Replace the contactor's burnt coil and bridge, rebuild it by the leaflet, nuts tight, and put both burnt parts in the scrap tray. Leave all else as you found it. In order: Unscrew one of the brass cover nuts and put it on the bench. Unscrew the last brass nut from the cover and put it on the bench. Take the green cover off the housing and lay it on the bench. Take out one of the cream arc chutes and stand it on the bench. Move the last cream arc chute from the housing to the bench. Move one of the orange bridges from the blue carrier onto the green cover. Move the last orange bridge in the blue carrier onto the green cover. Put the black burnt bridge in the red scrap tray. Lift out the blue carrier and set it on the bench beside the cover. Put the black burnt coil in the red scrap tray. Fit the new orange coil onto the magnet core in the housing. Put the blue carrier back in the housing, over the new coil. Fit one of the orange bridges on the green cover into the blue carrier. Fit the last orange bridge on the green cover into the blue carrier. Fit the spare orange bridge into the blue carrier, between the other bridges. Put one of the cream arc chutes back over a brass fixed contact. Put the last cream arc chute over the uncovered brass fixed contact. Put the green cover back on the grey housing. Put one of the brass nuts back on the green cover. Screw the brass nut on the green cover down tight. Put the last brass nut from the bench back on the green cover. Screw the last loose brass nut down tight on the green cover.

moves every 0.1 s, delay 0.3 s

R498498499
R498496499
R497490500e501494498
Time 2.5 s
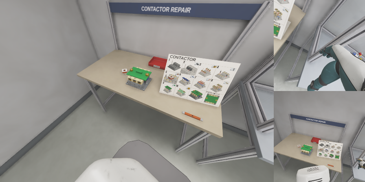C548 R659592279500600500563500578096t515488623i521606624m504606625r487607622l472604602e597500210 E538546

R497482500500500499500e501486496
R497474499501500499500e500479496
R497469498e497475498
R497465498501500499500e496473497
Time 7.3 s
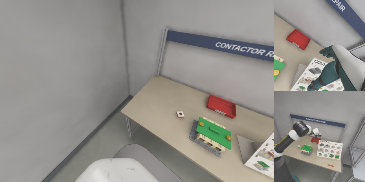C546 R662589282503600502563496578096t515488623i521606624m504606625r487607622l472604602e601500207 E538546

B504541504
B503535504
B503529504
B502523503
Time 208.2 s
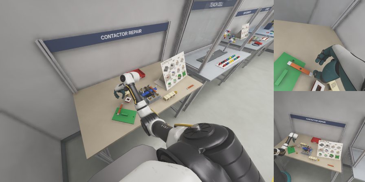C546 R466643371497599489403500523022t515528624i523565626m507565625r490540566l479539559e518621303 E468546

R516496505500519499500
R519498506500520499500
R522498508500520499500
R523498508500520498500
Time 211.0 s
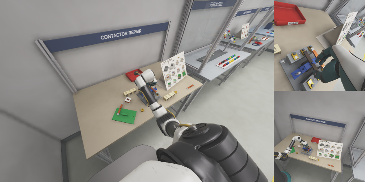C546 R527640394497600499551502586022t515528624i523565626m507565625r490540566l479539559e539622303 E468546

R518498506500520498500
R514499505501519498500
R512503504501515498500
R513507504500510499500
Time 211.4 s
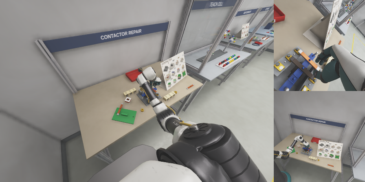C546 R536640398498600499573502569022t515528624i523565626m507565625r490540566l479539559e539619307 E468546

R511515503
R507519501
R503515499
hold
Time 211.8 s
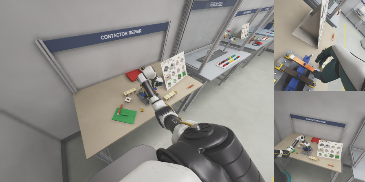C546 R541642400500600500584500554022t515528624i523565626m507565625r490540566l479539559e538616310 E468546

hold
hold
R499507498
R499516498
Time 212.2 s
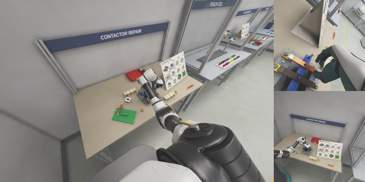C546 R542648401500600500584500554022t515528624i523565626m507565625r490540566l479539559e538617310 E468546

R499521498500501500500
R500518499
R500513499501500500500
R499509498
R499504498
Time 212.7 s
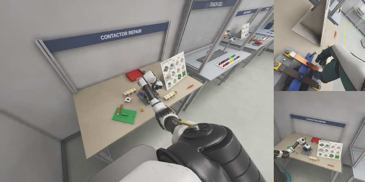C546 R542653401500600500584500553022t515528624i523565626m507565625r490540566l479539559e538618309 E468546

hold
R500498499
hold
hold
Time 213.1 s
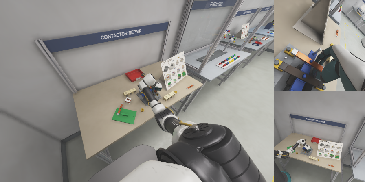C546 R542658400500600500584500554022t515528624i523565626m507565625r490540566l479539559e537619308 E468546

Rt500505500i500494500m500495500
hold
Rt500505500i500494500m500495500
Rt500502500i500498500m500495500
Rt500504499i500496499m499498499
Rt501513496i499493497m499495497r500500498l500501498
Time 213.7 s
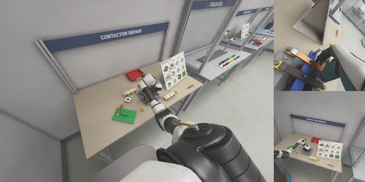C546 R542658401500600500584500553015t515531624i523561626m507562625r490540566l479539559e537619308 E468546

Rt502521492i498489496m499491495r500500497l501500497
Rt502523491i498488495m500490495r500500497l501501497
Ri498487496r500500497l501501498
Rr500500497l500500498
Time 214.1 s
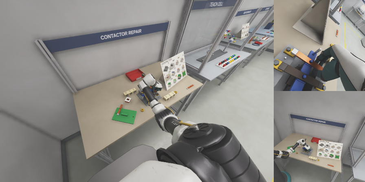C546 R542658401500600500585500553012t515532625i524560626m506560625r490540566l479539559e537619308 E468546

Rr500500497l500500498
Rr500500497l500500498
R499496499
R499492499r500501497l500501498
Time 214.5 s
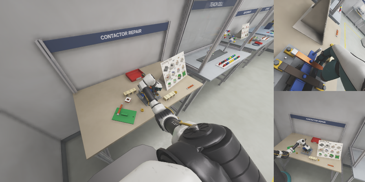C546 R542658401500600500585500553010t515534624i524559626m507559625r490540562l479540555e537619308 E468546

R500488499
R500485498
R500482498i498487495r499501499l500501499
R499480499
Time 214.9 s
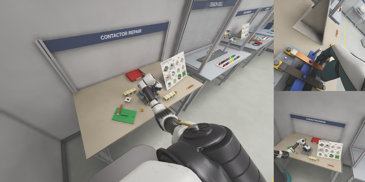C546 R542657401500600500585500553010t515534624i524559626m507559625r490540559l479540553e537619308 E468546

R499483499
Rt503522492i497488495r500501499
hold
hold
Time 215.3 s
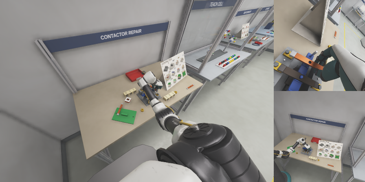C546 R542652400500600500584500553010t515534624i525559626m507559625r490542557l478542551e538618309 E468546

hold
R500485498
R499474497
R495471495
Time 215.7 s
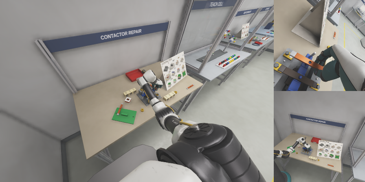C546 R542650401500600500584500553010t515534624i524559626m507559625r490542556l478542551e538618309 E468546

R490479492500497500500
R489487492500490500500
R491493492500484501500
R492497491500481501500
